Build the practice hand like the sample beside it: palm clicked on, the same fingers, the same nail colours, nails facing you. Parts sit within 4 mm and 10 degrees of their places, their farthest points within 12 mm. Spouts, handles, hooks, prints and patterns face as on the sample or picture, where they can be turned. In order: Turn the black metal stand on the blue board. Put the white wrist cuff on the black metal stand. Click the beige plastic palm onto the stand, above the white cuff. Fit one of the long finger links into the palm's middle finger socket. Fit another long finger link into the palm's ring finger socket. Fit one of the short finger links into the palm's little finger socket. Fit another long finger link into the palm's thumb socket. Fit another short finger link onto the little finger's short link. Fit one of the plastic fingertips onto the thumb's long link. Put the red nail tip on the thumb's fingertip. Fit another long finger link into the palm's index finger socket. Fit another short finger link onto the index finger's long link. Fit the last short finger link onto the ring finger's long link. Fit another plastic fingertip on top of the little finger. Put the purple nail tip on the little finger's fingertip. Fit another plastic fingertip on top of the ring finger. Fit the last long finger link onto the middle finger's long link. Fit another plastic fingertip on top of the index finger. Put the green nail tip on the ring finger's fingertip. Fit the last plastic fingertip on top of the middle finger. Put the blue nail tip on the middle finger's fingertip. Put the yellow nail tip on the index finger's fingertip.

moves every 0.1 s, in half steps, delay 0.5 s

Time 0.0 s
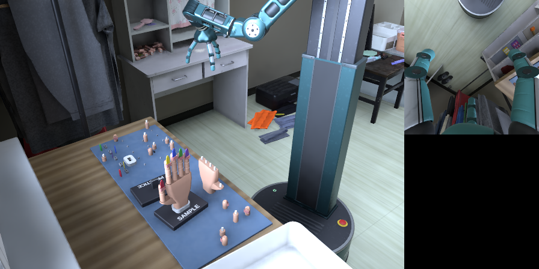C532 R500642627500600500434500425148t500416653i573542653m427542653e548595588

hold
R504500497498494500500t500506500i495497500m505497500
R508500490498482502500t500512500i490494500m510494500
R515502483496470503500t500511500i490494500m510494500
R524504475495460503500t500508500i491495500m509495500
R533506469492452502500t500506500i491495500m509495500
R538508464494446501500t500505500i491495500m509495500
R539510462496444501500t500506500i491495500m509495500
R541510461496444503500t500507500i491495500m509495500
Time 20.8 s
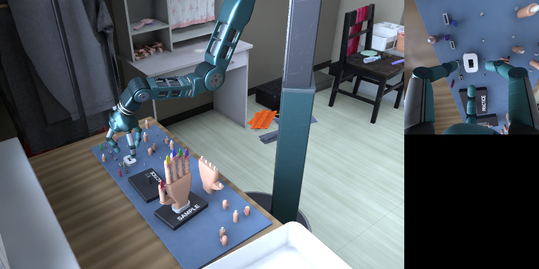C532 R428679513500600500600500498062t500461652i534519652m466520652e503626546

hold
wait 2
R500502500
hold
hold
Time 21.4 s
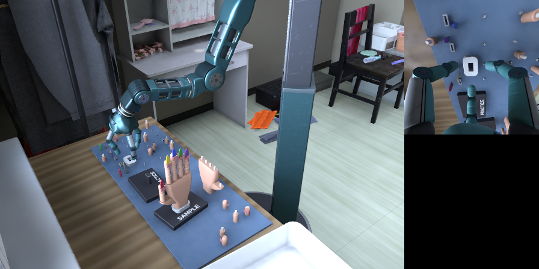C532 R428681514500600500600500500062t500461652i534519652m466520652e503626547

R500500498
hold
R500502500500498500500
R500512500
R498526500502498500500
R498530500
R500528500
R500520500
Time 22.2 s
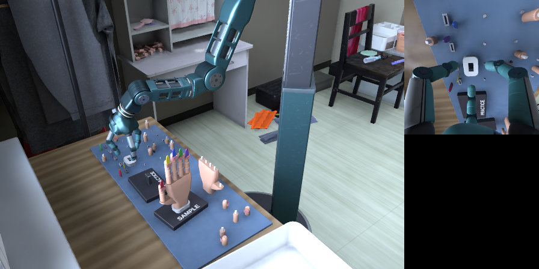C532 R428681514500600500600500500062t500461652i534519652m466520652e503626547

R500512500
R500506500
hold
hold
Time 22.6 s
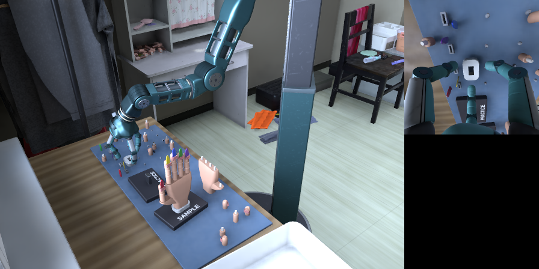C532 R428686514500600501600500501062t500461652i534519652m466520652e503625547

hold
hold
Rt500505500i495497500m504497500
Rt500510500i491495500m509495500
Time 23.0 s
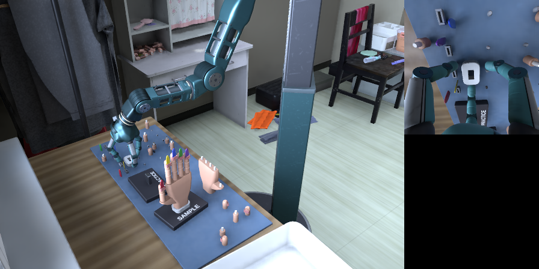C532 R428689514500600501600500501062t500461652i534519652m466520652e502625547

Rt500511500i490494500m510494500
Rt500502499i496498499m504498499
Rt500507498i490494497m510494497
Rt500502500i498499500m502499500
Rt500504499i494497498m505497498
Rt500509497i488493495m512493495
Rt500514495i482490492m517490492
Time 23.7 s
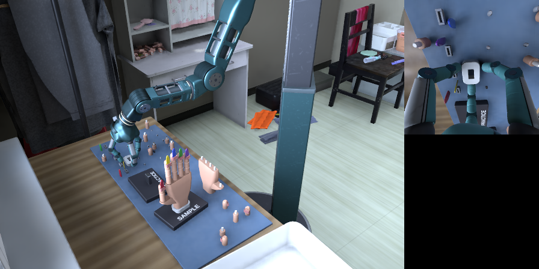C532 R428689514500600500600500501045t500470652i526515652m473516652e503625547

hold
Rt500512495i485491492m515492493
Rt500511496i486492493m513492494
Ri487492494m512493495
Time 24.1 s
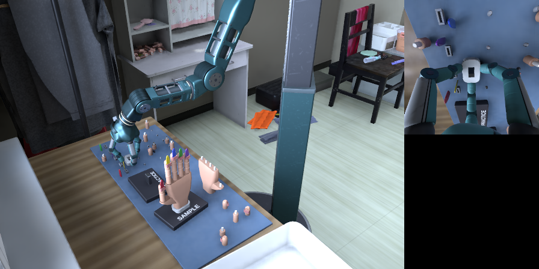C532 R428689514500600500600500501039t500472652i523513652m476514652e503625547

Rt500510496
Ri487493494
R500488500m511493495
R500468500
R508452488
R522444467500498500500
R538444444
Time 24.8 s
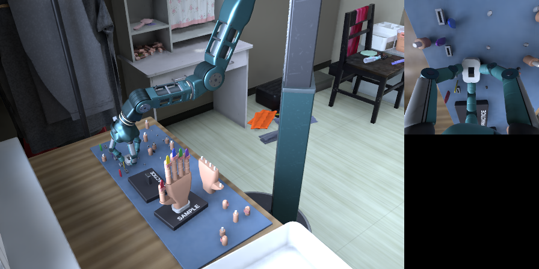C532 R428689514500600500600500501036t500473651i522513651m478513651e503625547

R548452425502496500500
R554462414502496502500
R559472407500496502500
R556484411500496500500
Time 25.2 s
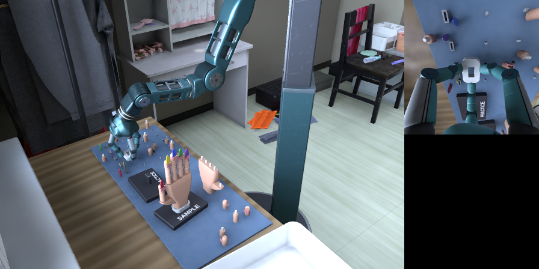C532 R429682512500600500600500501036t500473651i522513651m478513651e503626546

R550494423
R541504439500498500500
R530514455500498500500
R517518472
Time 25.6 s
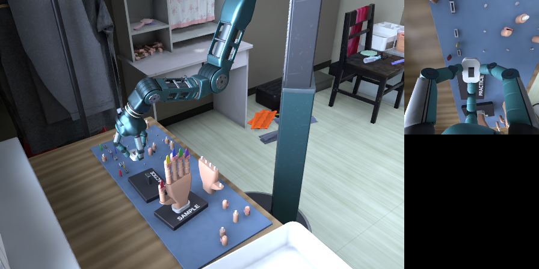C532 R441671492498600501600502504036t500473651i522513651m478513651e507625538

R506516489
R502510498
R500504502
hold
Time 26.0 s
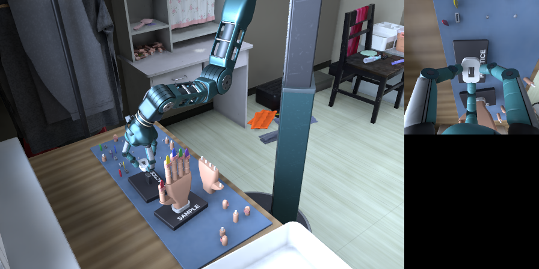C532 R450672479498600502600502506036t500473651i522513651m478513651e509622531

hold
R500500500
hold
hold
